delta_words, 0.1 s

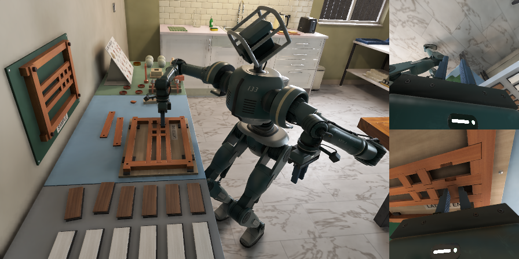R -141 673 1212, 2 98 -17, -12 17 98, 21. L 390 581 690, 0 100 0, -81 0 -58, 28. Base. Camera 712, 2 50 86, 100 -5 0

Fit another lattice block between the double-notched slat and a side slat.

R left 4 down 9 near 1 tipaway 7 tipleft 1 close 9 L left 1 tipaway 0 B500500500
